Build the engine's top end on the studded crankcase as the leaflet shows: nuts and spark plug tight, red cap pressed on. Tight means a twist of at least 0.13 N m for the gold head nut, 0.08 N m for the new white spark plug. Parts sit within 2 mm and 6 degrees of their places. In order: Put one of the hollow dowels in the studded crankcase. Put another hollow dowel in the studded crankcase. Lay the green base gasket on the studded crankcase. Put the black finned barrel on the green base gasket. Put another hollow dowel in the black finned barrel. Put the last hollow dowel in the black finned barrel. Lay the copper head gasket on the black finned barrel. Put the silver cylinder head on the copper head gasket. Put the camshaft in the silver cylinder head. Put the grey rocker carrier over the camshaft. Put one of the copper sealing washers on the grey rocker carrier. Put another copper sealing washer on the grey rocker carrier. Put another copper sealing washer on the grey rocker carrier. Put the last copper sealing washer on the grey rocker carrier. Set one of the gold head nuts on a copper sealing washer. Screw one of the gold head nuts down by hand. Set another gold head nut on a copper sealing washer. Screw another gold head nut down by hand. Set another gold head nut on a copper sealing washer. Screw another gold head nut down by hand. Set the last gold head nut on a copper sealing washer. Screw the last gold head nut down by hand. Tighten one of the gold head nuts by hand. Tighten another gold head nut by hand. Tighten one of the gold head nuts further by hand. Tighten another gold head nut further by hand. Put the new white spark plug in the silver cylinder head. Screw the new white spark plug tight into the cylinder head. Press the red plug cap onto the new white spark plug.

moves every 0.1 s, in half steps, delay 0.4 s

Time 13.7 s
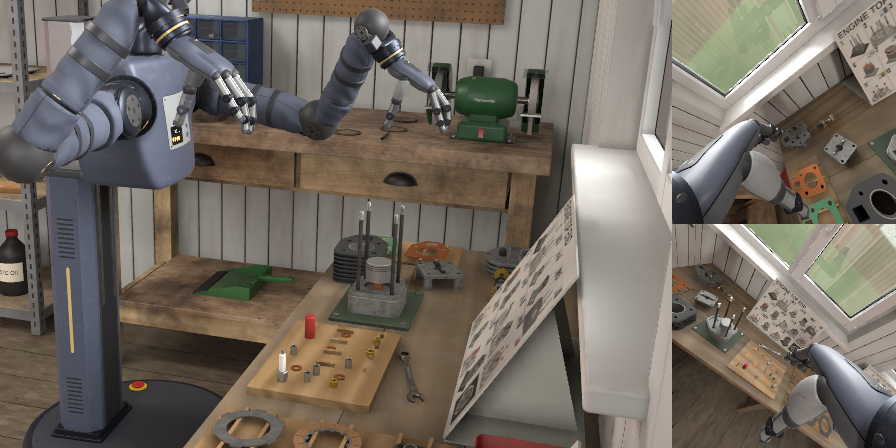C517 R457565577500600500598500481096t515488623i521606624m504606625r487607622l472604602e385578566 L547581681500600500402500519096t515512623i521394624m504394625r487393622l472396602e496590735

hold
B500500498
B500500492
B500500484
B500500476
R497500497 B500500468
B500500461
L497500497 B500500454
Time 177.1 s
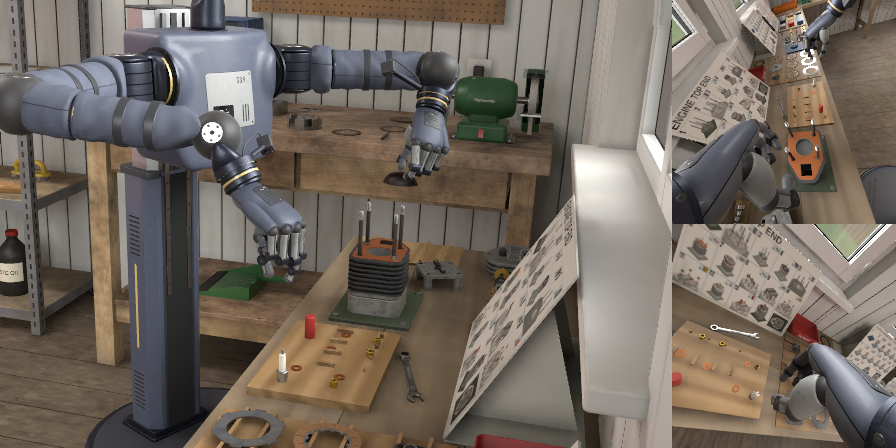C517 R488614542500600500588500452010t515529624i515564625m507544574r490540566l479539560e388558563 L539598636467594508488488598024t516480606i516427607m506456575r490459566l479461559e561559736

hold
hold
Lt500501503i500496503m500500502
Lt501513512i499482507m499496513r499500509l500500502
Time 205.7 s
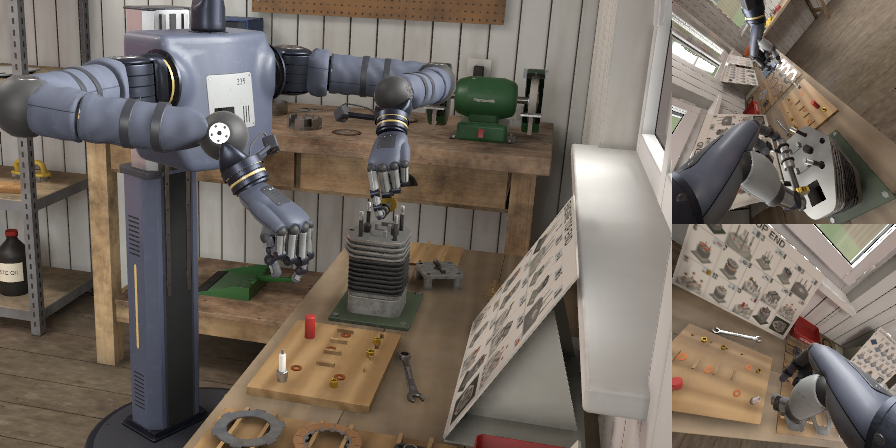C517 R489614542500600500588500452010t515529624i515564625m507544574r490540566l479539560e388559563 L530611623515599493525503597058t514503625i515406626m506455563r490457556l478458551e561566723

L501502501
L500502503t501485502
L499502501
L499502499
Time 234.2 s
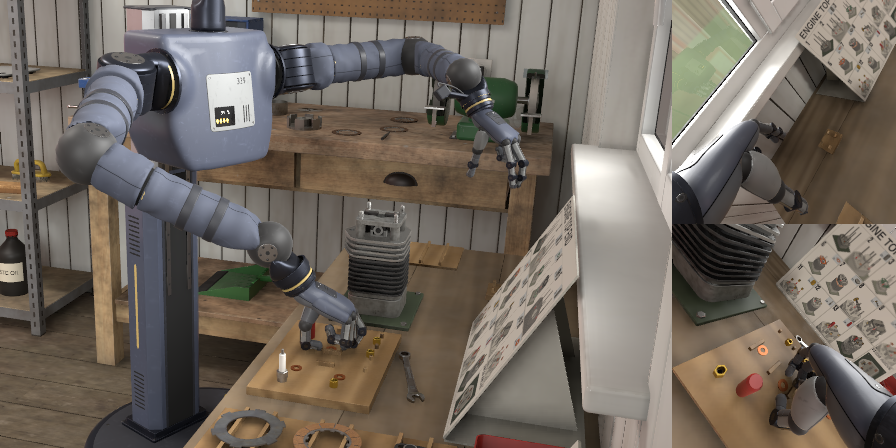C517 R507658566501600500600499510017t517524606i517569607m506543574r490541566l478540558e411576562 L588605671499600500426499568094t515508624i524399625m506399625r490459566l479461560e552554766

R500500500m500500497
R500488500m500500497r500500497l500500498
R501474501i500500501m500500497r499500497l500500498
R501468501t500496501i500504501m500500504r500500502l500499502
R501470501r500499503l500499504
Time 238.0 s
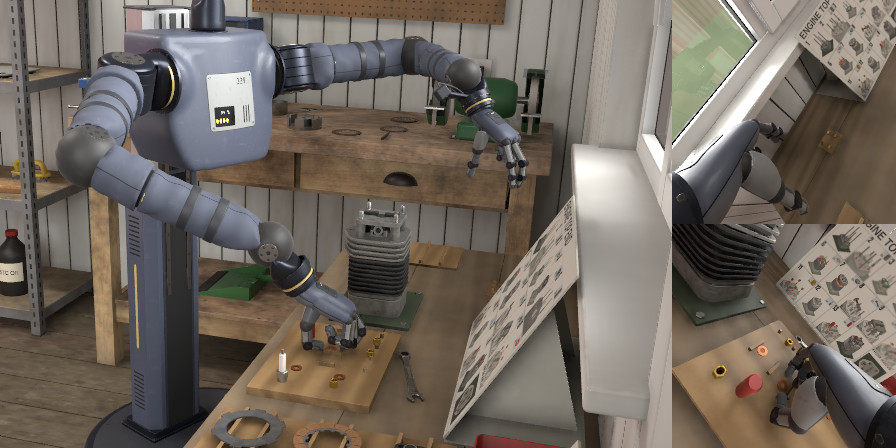C517 R507658566501600500600499510011t517529606i517566608m506543574r490540566l479539560e411577563 L588605671499600500426499568094t515508624i524399625m506399625r490459566l479461560e552554766

Rt500503500
Rt500499500i500499500
Rt500500499i500497499m500500498r500500499l500500499
Rt501502498i501495498m500500497r500500497l501500497
Rm500500497
Ri500498500m500500497r500500497
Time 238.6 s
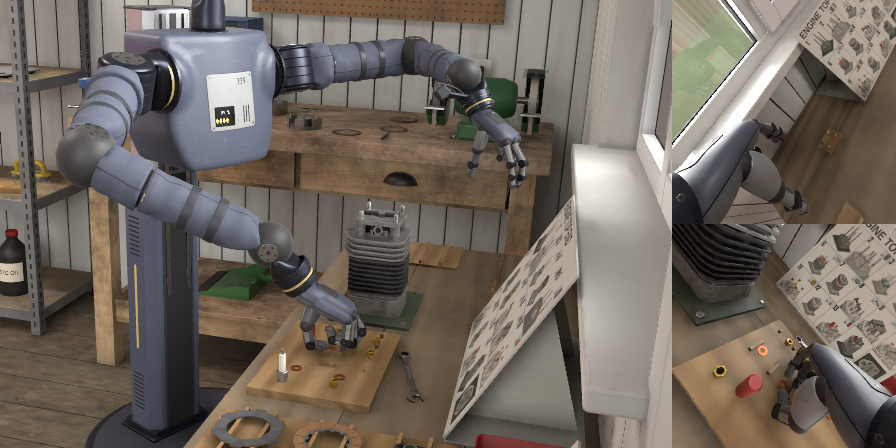C517 R507658566500600500600500510008t517532606i517567607m506543574r490540566l479539560e411577563 L588605671499600500426499568094t515508624i524399625m506399625r490459566l479461560e552554766

Rt500501500m500500497r500500497l500500498
Rt500500501m500500497l500500498
Ri500500501m500500497r500501498l500500498
Rl500501499
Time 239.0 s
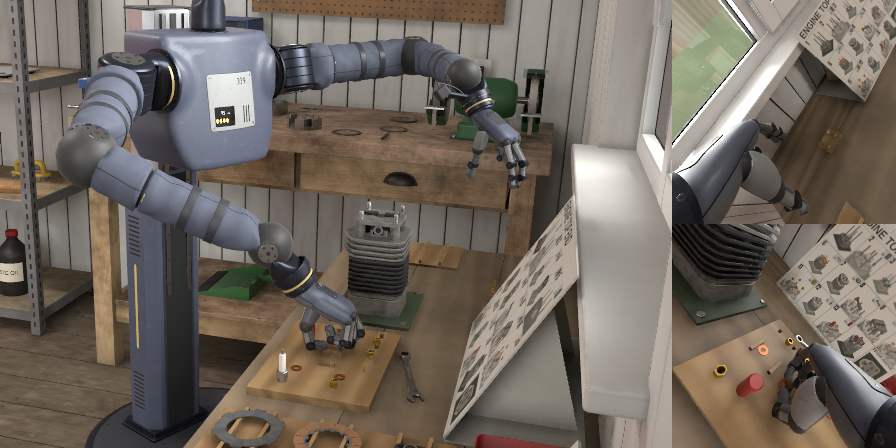C517 R507658566500600500600500510004t518534605i518563606m507543571r491540563l479539557e411577563 L588605671499600500426499568094t515508624i524399625m506399625r490459566l479461560e552554766

Ri500499501
Ri500500501m500500501r499501500
Rt499496501i499503501m500500503r499500502l500500502
Rt499493501i499506501m500500506r499500504l501498503
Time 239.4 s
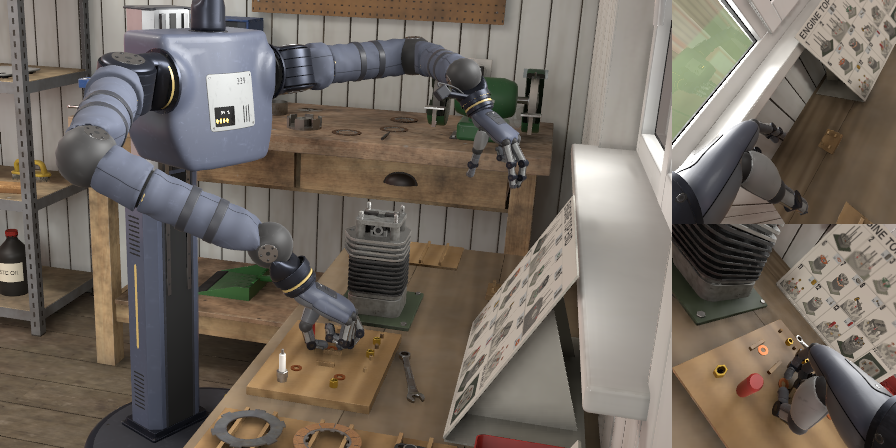C517 R507658566500600500600500510004t518534605i518562606m507543568r491540560l479539555e411577563 L588605671499600500426499568094t515508624i524399625m506399625r490459566l479461560e552554766

Rt499492502i499506501m500500506r500500504l500498503
Rt499493502i499506501r500501503l500499503
Rt500495501r500500502
Rt500496500
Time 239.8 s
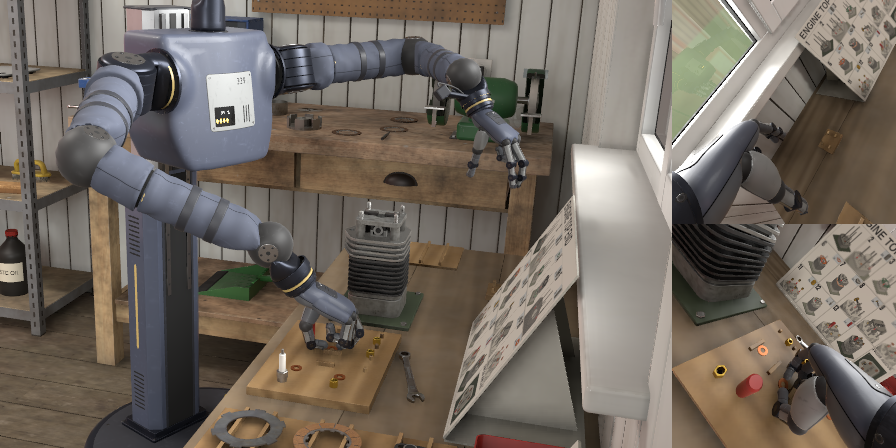C517 R507658566500600500600500510008t517531606i518564607m507543570r490541562l479540556e411577563 L588605671499600500426499568094t515508624i524399625m506399625r490459566l479461560e552554766

Ri500502500r500499501
Rr500499501
Rt500499500
Rt500501499i500499500
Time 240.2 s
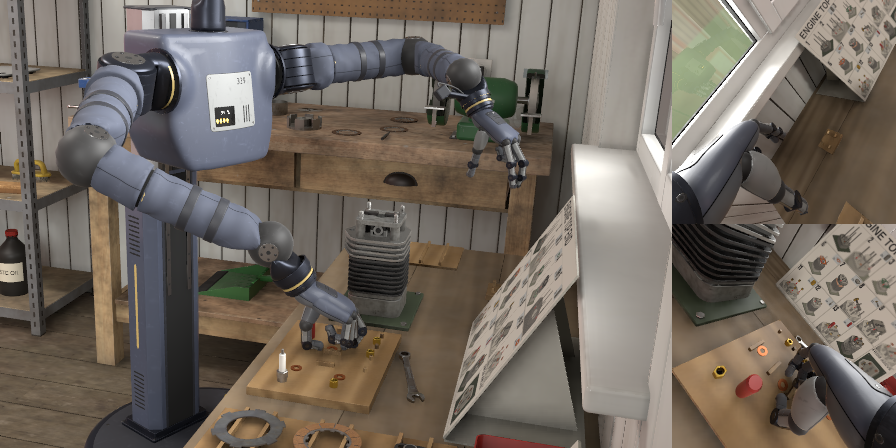C517 R507658566500600500600500510016t517525607i517569608m507543574r490541565l478539559e411577563 L588605671499600500426499568094t515508624i524399625m506399625r490459566l479461560e552554766

Rt500504499i500496499m500500497r500501498l501501498
Rt500505499i500495499r500500497
R500494500m500500497r500500497l501501497
R500480500t500498501i500502502m500500502r500500502l500500502
R500474500t500497501i499503501r500500502l500500502
hold
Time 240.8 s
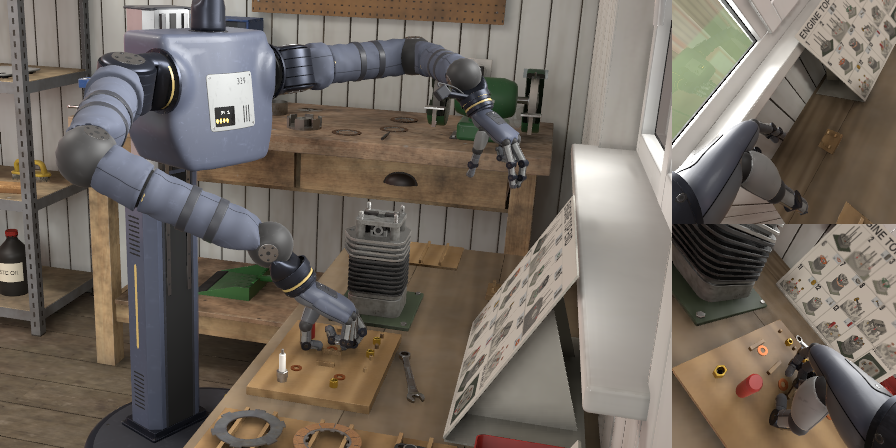C517 R507658566500600500600500510013t517527605i517566606m507543572r490541564l479539558e411577563 L588605671499600500426499568094t515508624i524399625m506399625r490459566l479461560e552554766

Ri500501500r500500501l500500501
hold
R500496500
R500486500
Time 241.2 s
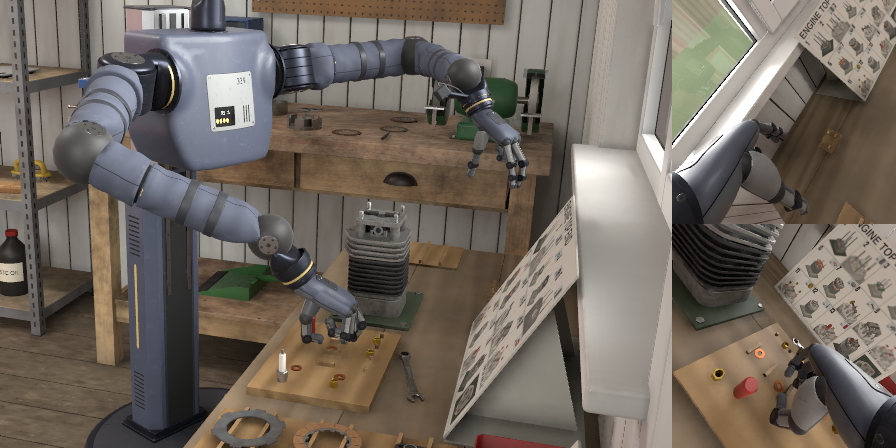C517 R507654566500600500600500510015t517526606i517568607m507543574r490540565l479540559e410576562 L588605671499600500426499568094t515508624i524399625m506399625r490459566l479461560e552554766

R500478500
R500486500
hold
hold
R500484500
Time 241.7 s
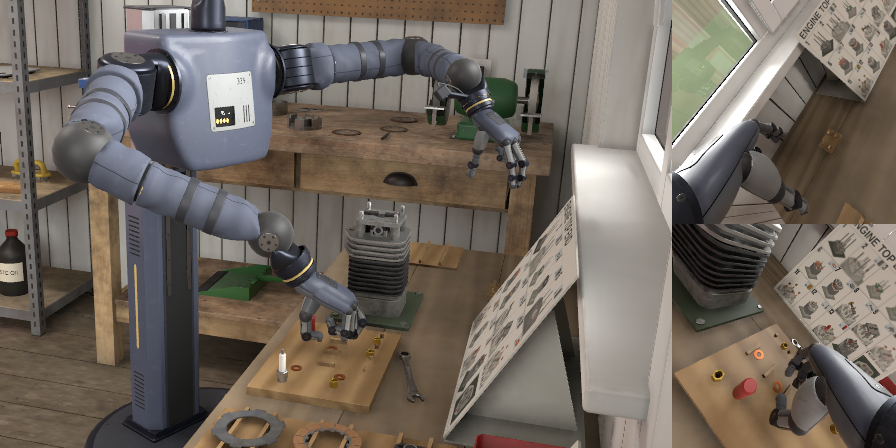C517 R507652566500600500600500510016t517525606i517568608m507543574r490540566l478539560e409575562 L588605671499600500426499568094t515508624i524399625m506399625r490459566l479461560e552554766

R500472500500502500500
R503480500500510500500
R503498500501516501500
R501516501501512501500
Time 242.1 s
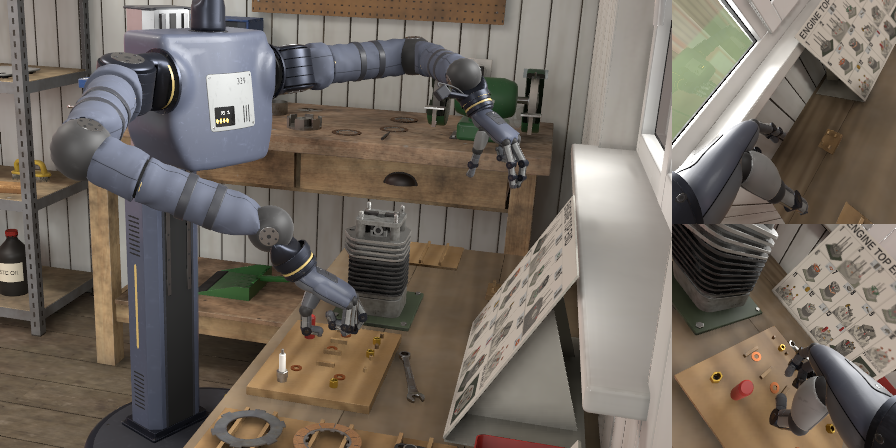C517 R507651566500600500600500510016t517525606i517568608m507543574r490540566l478539560e409574562 L588605671499600500426499568094t515508624i524399625m506399625r490459566l479461560e552554766

R501524501
R500518500
hold
hold
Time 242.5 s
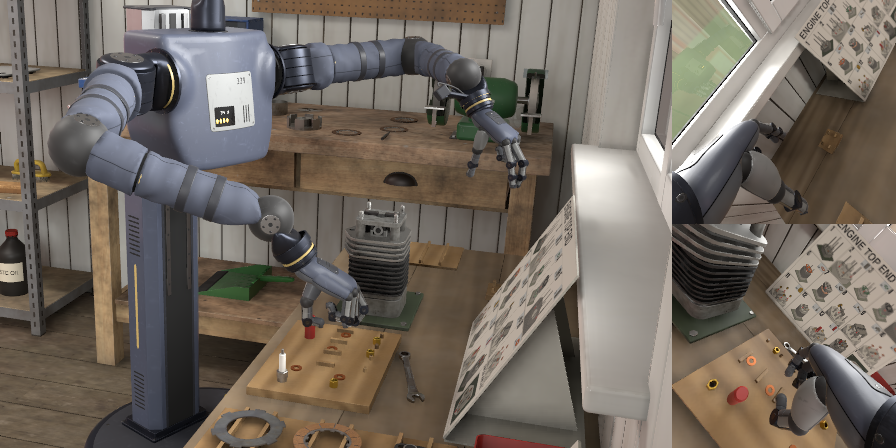C517 R507648566500600501600500502016t517525606i517568608m507543574r490540566l478539560e409573562 L588605671499600500426499568094t515508624i524399625m506399625r490459566l479461560e552554766

hold
R500510500499502499500
R499518501
R499522501
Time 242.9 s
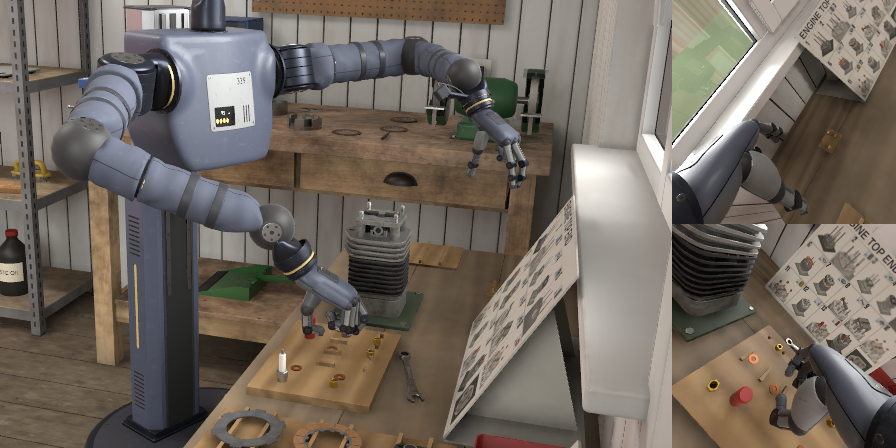C517 R507651566500600501600500501016t517525606i517568608m507543574r490540566l478539560e409575562 L588605671499600500426499568094t515508624i524399625m506399625r490459566l479461560e552554766

R499522499
R499520499
R500516500
R499510501
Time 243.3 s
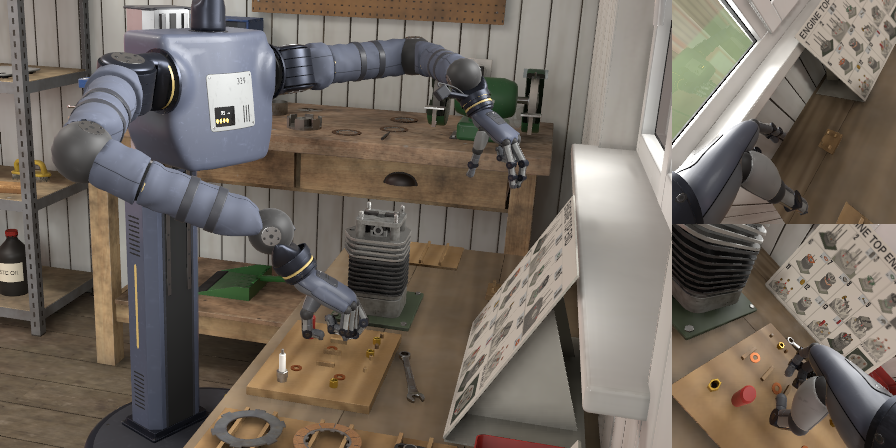C517 R507655566500600500600500500016t517525606i517568608m507543574r490540566l478539560e410576562 L588605671499600500426499568094t515508624i524399625m506399625r490459566l479461560e552554766

hold
hold
R500502500
Rt500504500i500496500e504492498
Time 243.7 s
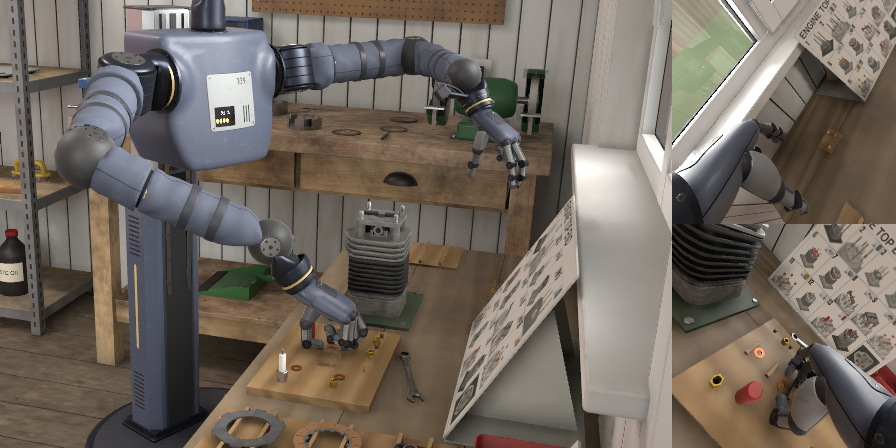C517 R507658566500600500600500500016t517525606i517568607m507543574r490540566l478539560e410578563 L588605671499600500426499568094t515508624i524399625m506399625r490459566l479461560e552554766

Rt500505500
Ri500496501
Ri500496501
Ri500501500
Rt501502500
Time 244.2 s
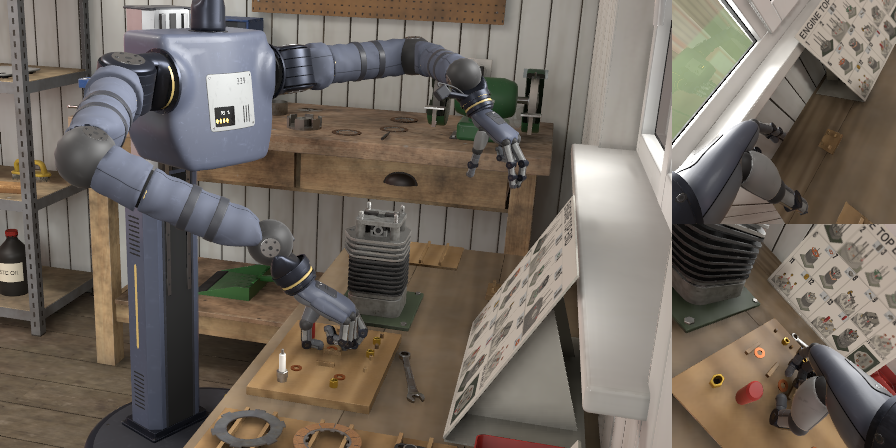C517 R507658566500600500600500500013t517527606i517566607m507543574r490540566l478539560e411577563 L588605671499600500426499568094t515508624i524399625m506399625r490459566l479461560e552554766

Rt501503500
Rt500503500
Rt500500499i500498500r500500499
Rt500501499i500495499m500500497r500500497l500500497
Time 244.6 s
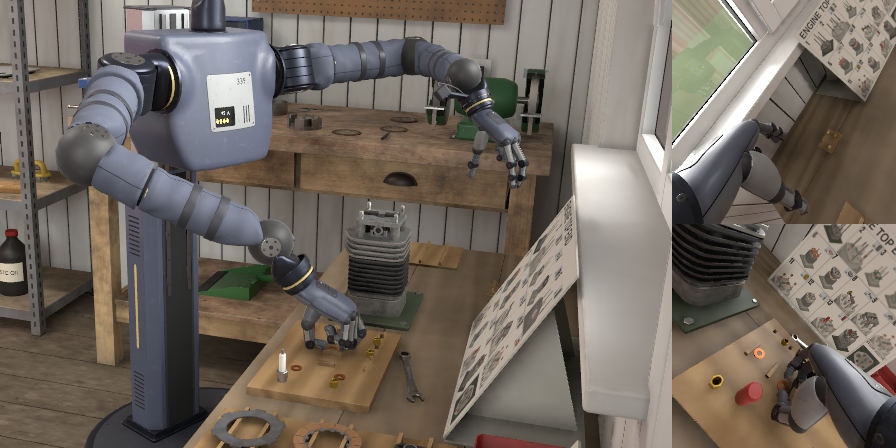C517 R507658566500600500600500500009t517530606i518565607m507543574r490540566l478539560e411577563 L588605671499600500426499568094t515508624i524399625m506399625r490459566l479461560e552554766

Rl501500497
Rt501502499i501496499m500500497r500500497
Rt500503499i500497499m500500497r500500497l501501498
Rm500500497l501500498
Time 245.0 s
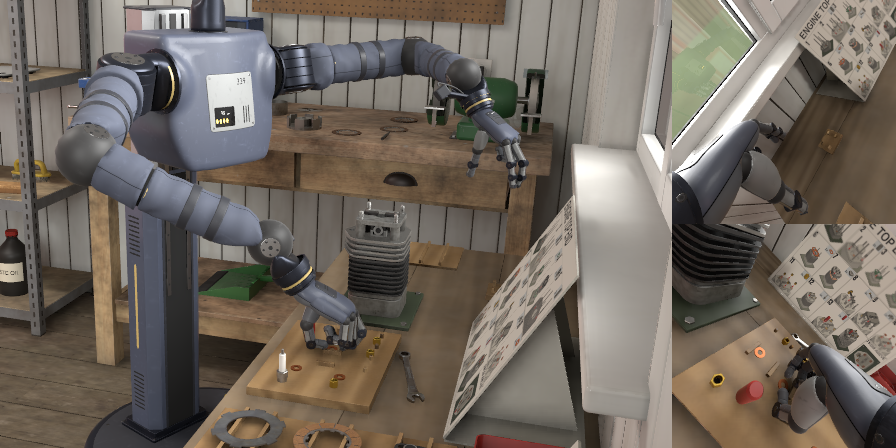C517 R507658566500600500600500500007t517533605i518565607m507543573r490540565l478539559e411577563 L588605671499600500426499568094t515508624i524399625m506399625r490459566l479461560e552554766

Rm500500497r500500497l500500498
Rt500503499i500497499m500500497r500500497l500500498
Rm500500497l500500498
Rm500500497r500501497l500501498
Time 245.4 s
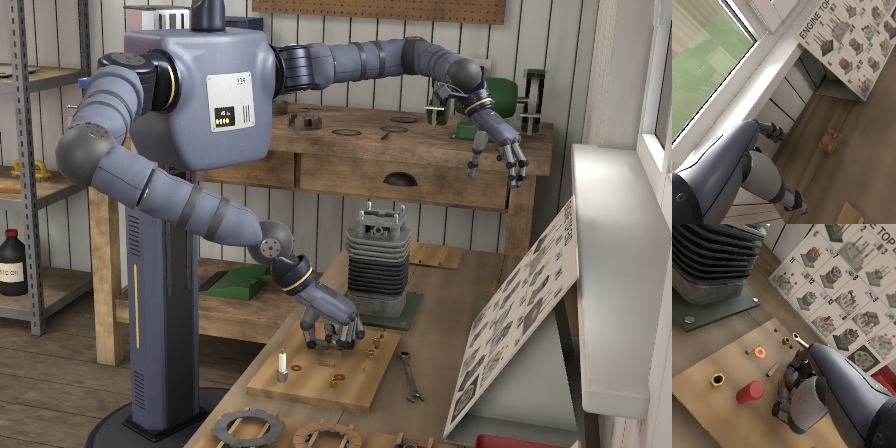C517 R507658566500600500600500500004t518534605i518562606m507543569r490540561l479540556e411577563 L588605671499600500426499568094t515508624i524399625m506399625r490459566l479461560e552554766

R500502500i500496499m500500497l500501498
hold
Rm500501499r500501499l500501499
hold
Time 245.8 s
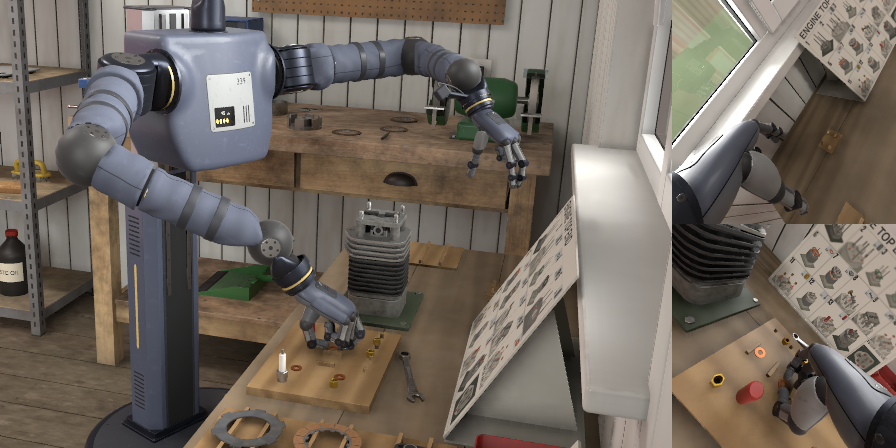C517 R507658566500600500600500500004t518534605i518562606m507544565r490540558l479540553e411577563 L588605671499600500426499568094t515508624i524399625m506399625r490459566l479461560e552554766

hold
R500494500t500504499r499501499l500500499
R500482500
R500460500
R500442503500498500500
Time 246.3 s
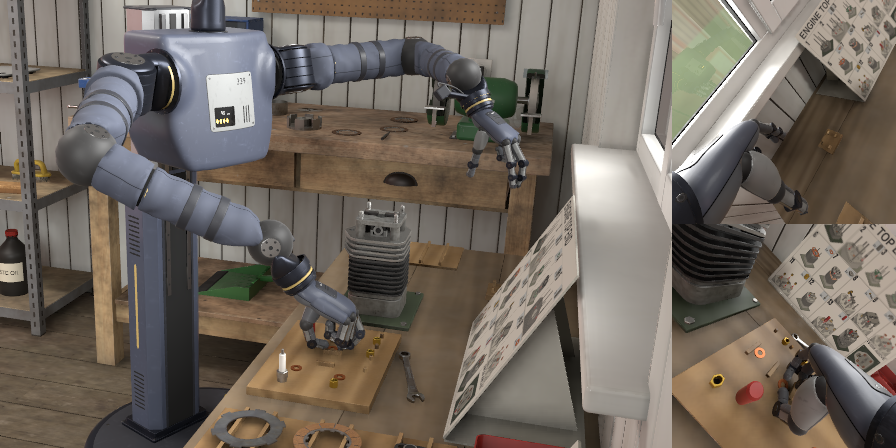C517 R507658566500600500600500500004t518534606i518561607m507544563r490542557l478542551e411577563 L588605671499600500426499568094t515508624i524399625m506399625r490459566l479461560e552554766

R511428515500496500500
R523422534501492501500
R531424549501488501500e524466497
R537426558500486500500e535468500
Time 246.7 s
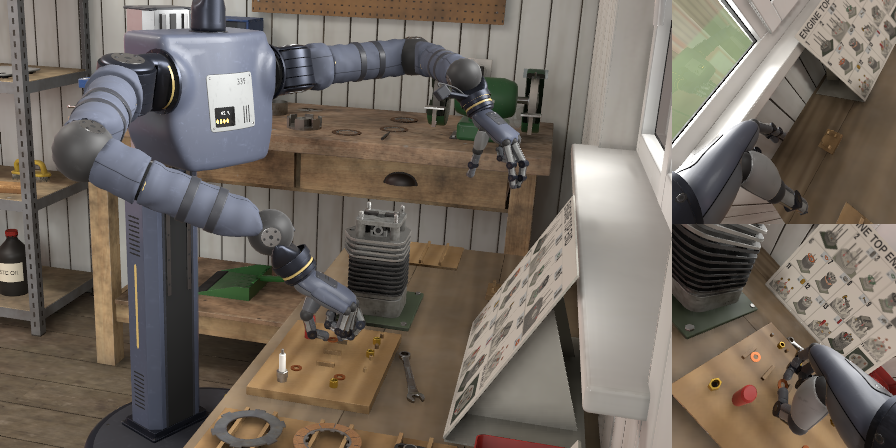C517 R507650566500600500600500501004t517534606i518561607m507544563r490542556l478542551e409574562 L588605671499600500426499568094t515508624i524399625m506399625r490459566l479461560e552554766

R538428559500486500500e537470501
R538430559500486500500
R537430558500486500500
R538430559500486500500
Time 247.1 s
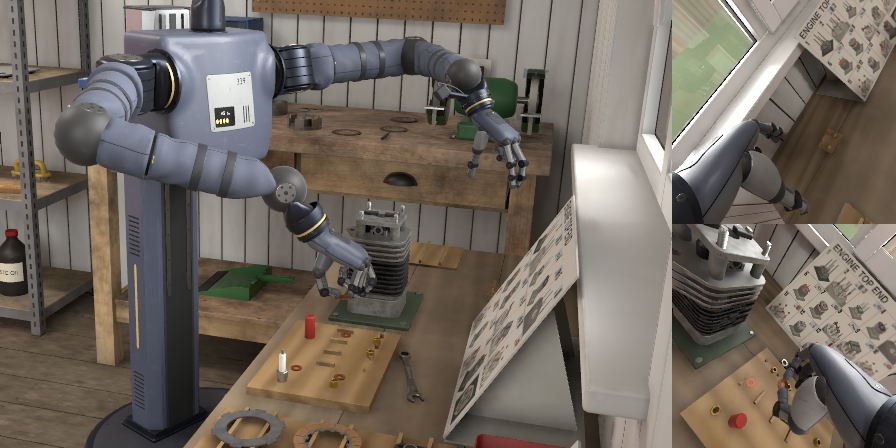C517 R514633576500600500600500509004t517534606i518561607m507544563r490542556l478542551e413567561 L588605671499600500426499568094t515508624i524399625m506399625r490459566l479461560e552554766

R540432560501486501500
R541436562501486501500e550468513
R542452564500484500500e555472517
R543474566500484500500
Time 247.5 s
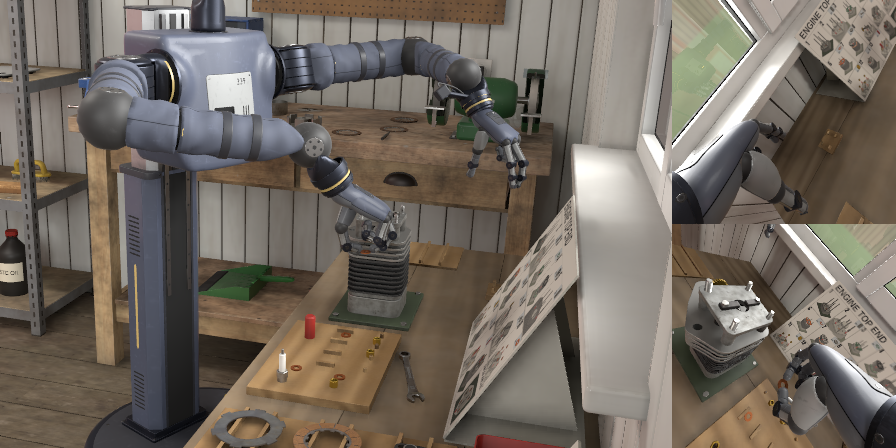C517 R522618589500600500598500520004t517534606i518561607m507544563r490542556l478542551e422561562 L588605671499600500426499568094t515508624i524399625m506399625r490459566l479461560e552554766

R534494555500488500500
R523504534501492499500
R511506518
hold
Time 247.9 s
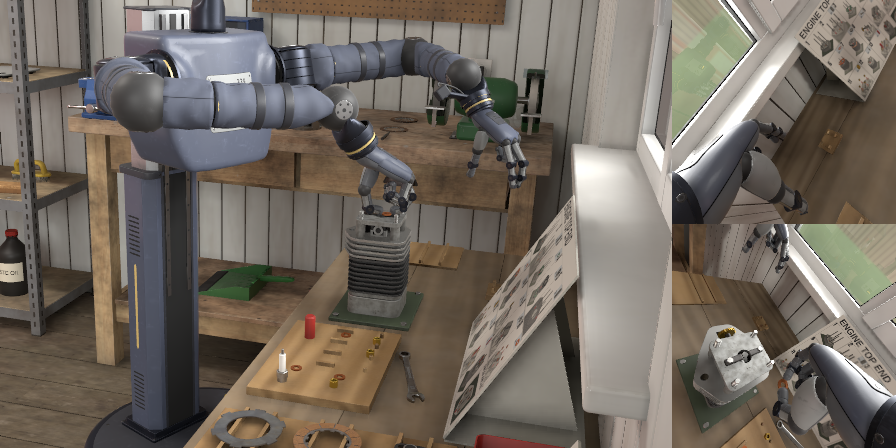C517 R532607604499600500595501531004t517534606i518561607m507544563r490542556l478542551e435556566 L588605671499600500426499568094t515508624i524399625m506399625r490459566l479461560e552554766

hold
hold
R499508499499498499500
R496516499
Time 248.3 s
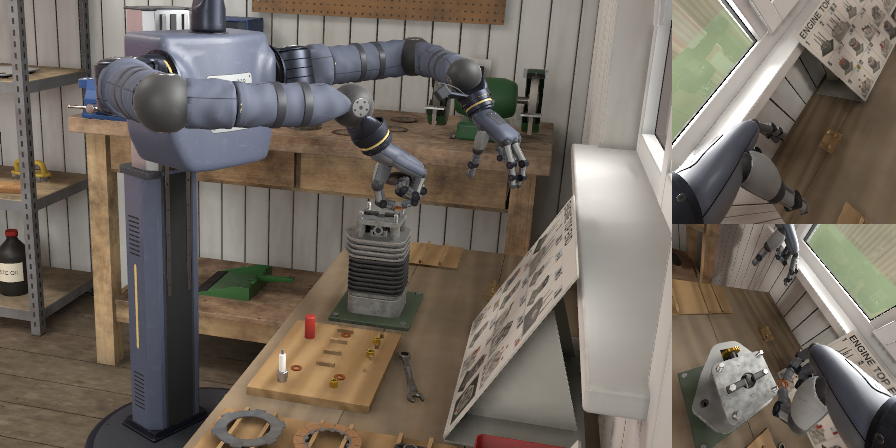C517 R535608609500600501594500535004t517534606i518561607m507544563r490542556l478542551e439556568 L588605671499600500426499568094t515508624i524399625m506399625r490459566l479461560e552554766

R496520499
R499518499
R500518500
R500516500
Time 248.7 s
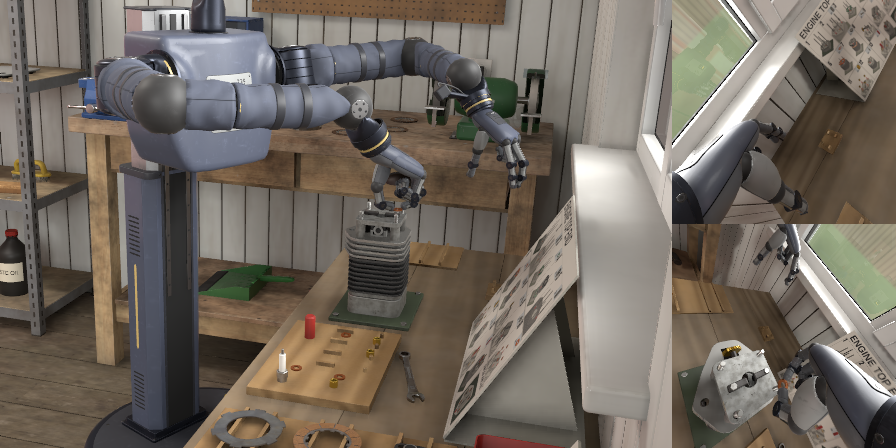C517 R534610609500600500594500535004t517534606i518561607m507544563r490542556l478542551e439557568 L588605671499600500426499568094t515508624i524399625m506399625r490459566l479461560e552554766

R500510500
hold
hold
hold
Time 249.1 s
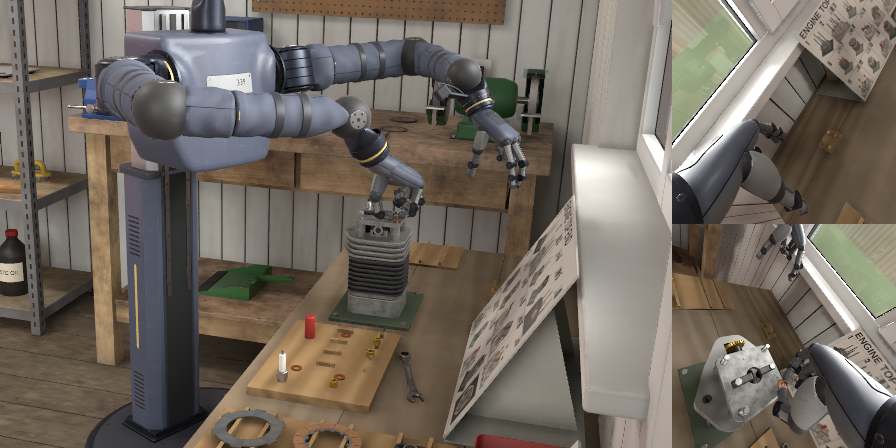C517 R534614609500600500594500535004t517534606i518561607m507544563r490542556l478542551e439559568 L588605671499600500426499568094t515508624i524399625m506399625r490459566l479461560e552554766

Rt500502499i500498499
Rt500500499i500499500
Rt500498500i500502500
Rt500497500i500503500
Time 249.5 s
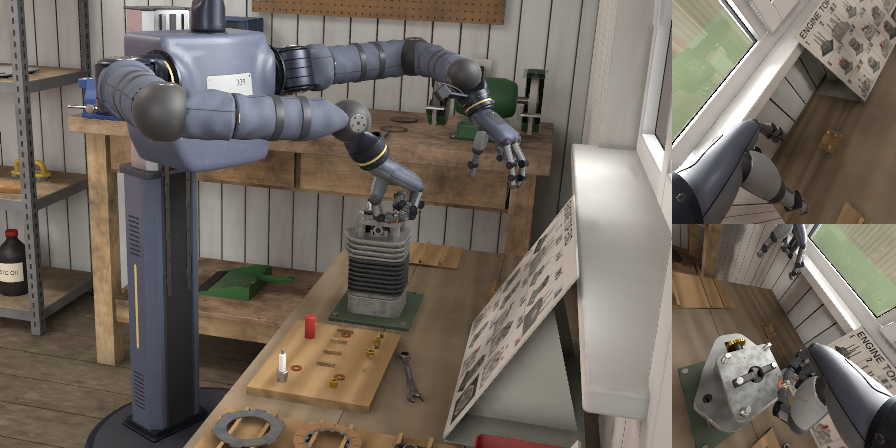C517 R534614609500600500594500535004t517534606i518561607m507544563r490542556l478542551e439560568 L588605671499600500426499568094t515508624i524399625m506399625r490459566l479461560e552554766

Rt500496501i500504500m500500501
Rm500499505r500498503l500499501
Rt500497500m500498507r500498506l501498505
Rm500499507r500499505l501499504
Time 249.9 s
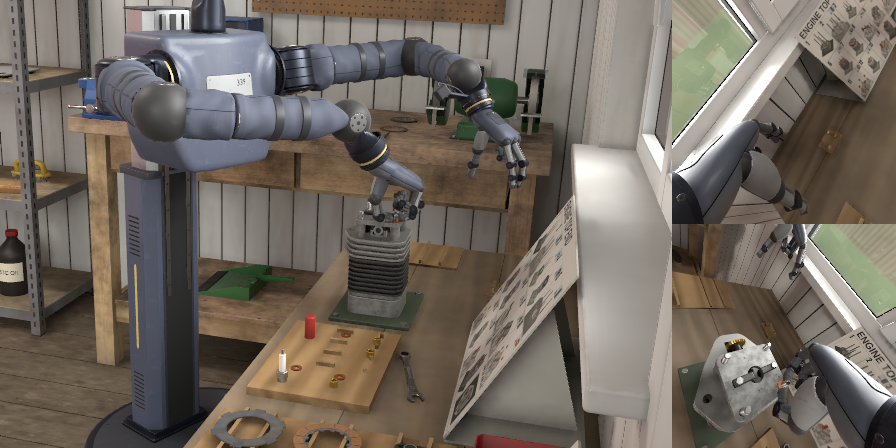C517 R534614608501600500594500535006t517532606i518563607m507544563r490542556l478542551e439560568 L588605671499600500426499568094t515508624i524399625m506399625r490459566l479461560e552554766

Rm500500506r500500503l501499506
Rr500500502
Rr500500502l500499504
Rr500500502l500500502
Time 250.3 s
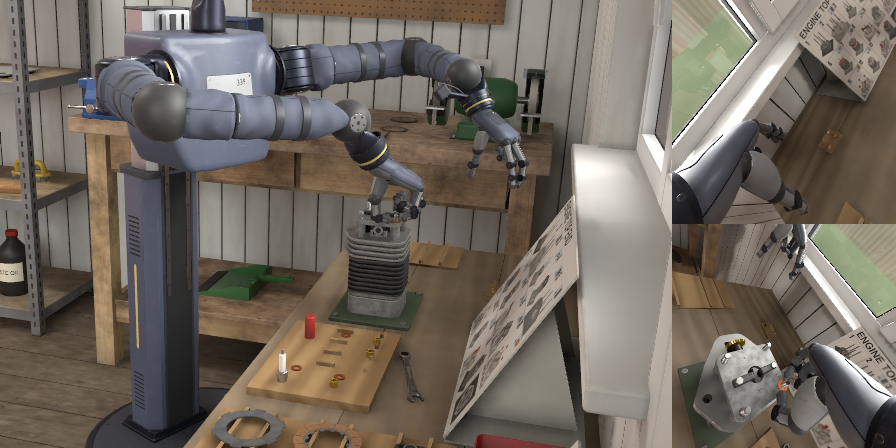C517 R534614608501600500594500535010t517529606i518565607m507543570r490540561l478540554e439560568 L588605671499600500426499568094t515508624i524399625m506399625r490459566l479461560e552554766

Rm500500501r500500502
R500490500t500497500i499503500r500500502l501500501
R500476500r500500502
R494460492499504501500e491472498
R483452480499510501500e481468494
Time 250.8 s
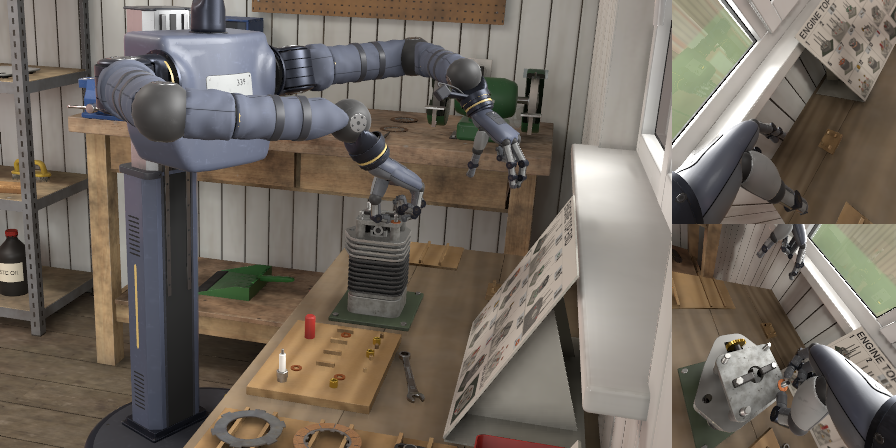C517 R534614608501600500594500535011t517528606i518565607m507543573r490540564l478539559e439560568 L588605671499600500426499568094t515508624i524399625m506399625r490459566l479461560e552554766

R473468465500516500500e465480488
R462506450500522500500e451496483
R457546446500524500500
R463574451500522500500
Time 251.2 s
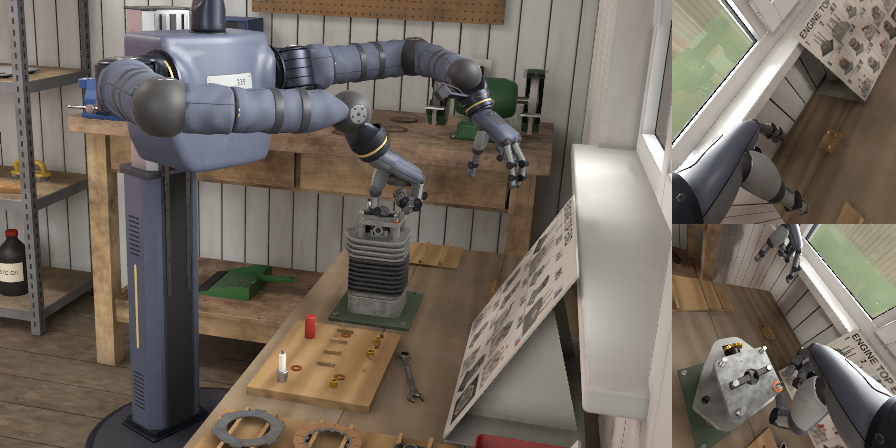C517 R533608607500600499594500533015t518526606i517568607m507543574r490540566l479539560e437555567 L589605671499600500426499568094t515508624i524399625m506399625r490459566l479461560e552554766

R468588458500518500500
R471590460500518500500
R471590460500518500500e470534494
R470590459500518500500
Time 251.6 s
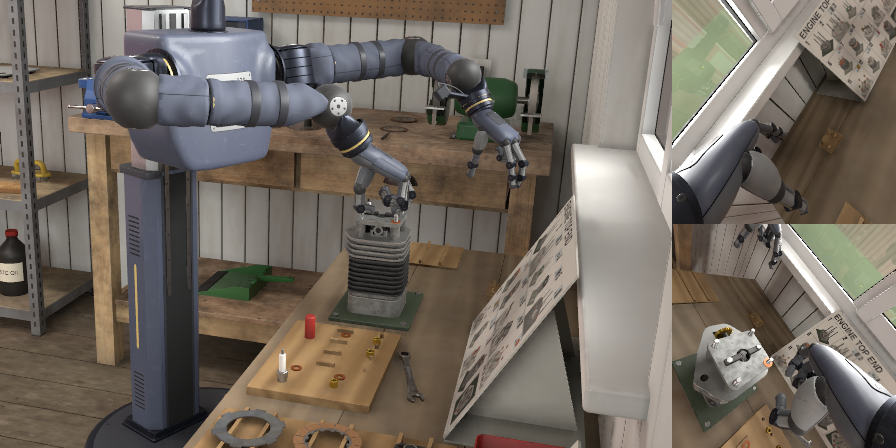C517 R525612596500600499599500517015t518525606i517568607m507543574r490540566l479539560e426558563 L588605671499600500426499568094t515508624i524399625m506399625r490459566l479461560e552554766

R471586460500518500500
R473582465500516500500
R479570473500512500500
R489550488
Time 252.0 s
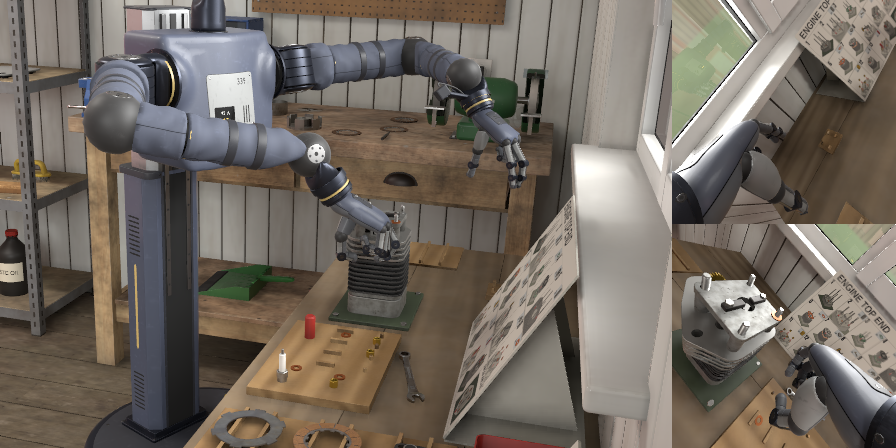C517 R519632587500600500600500503015t518525606i517568607m507543574r490540566l479539560e419567562 L588605671499600500426499568094t515508624i524399625m506399625r490459566l479461560e552554766

R497530494499502499500
R500512500
hold
hold
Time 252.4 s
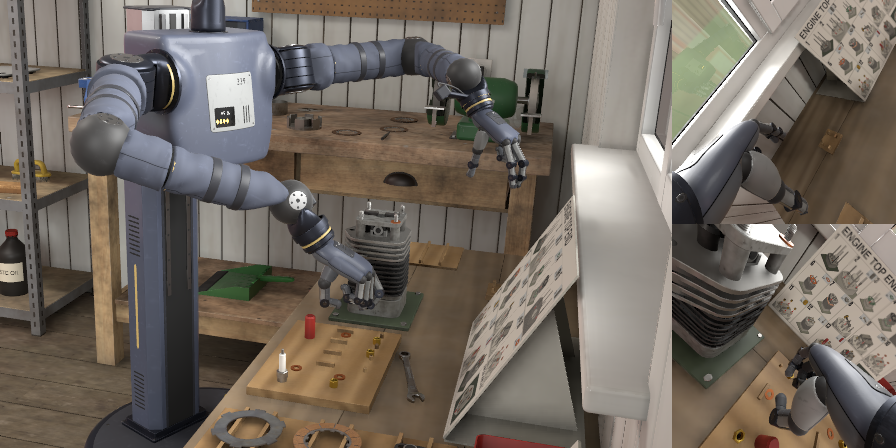C517 R514649580500600500600500493015t518525606i517568607m507543574r490540566l479539560e416575563 L588605671499600500426499568094t515508624i524399625m506399625r490459566l479461560e552554766

hold
R500510500
R499518501
R497522500
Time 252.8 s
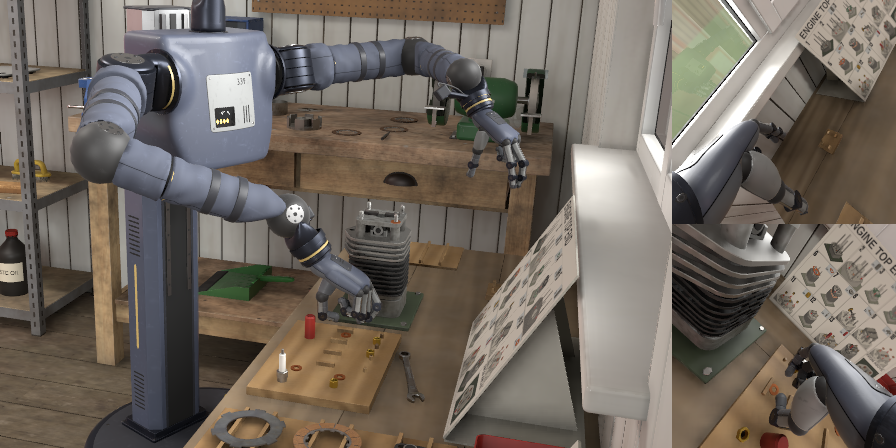C517 R513651580500600499600500492015t518525606i517568607m507543574r490540566l479539560e416576563 L588605671499600500426499568094t515508624i524399625m506399625r490459566l479461560e552554766

R499522499
R499520501501500501500
R500516500
hold
